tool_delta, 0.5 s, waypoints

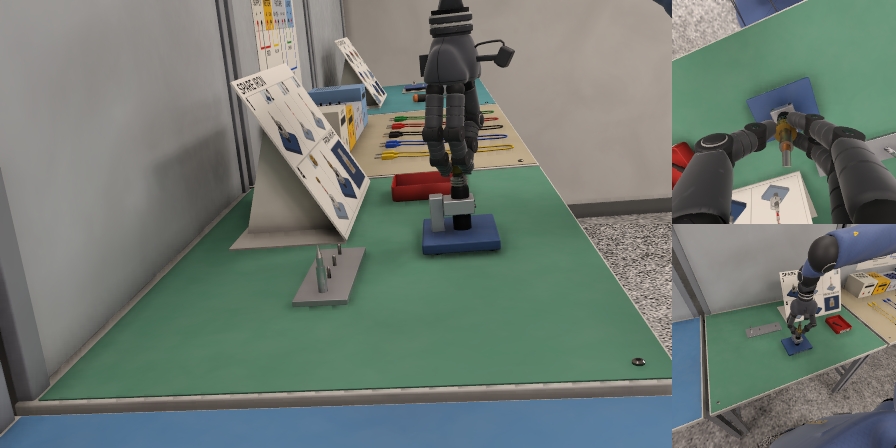R 160 212 1068, 1 100 0, -52 0 -86, 14, tips 0 -20 176, 15 13 177, -15 20 178. Base. Camera 337, -3 26 96, 99 11 0

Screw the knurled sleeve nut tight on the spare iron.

R498501499500500510501t500499500i500501500m500502500 B500500500
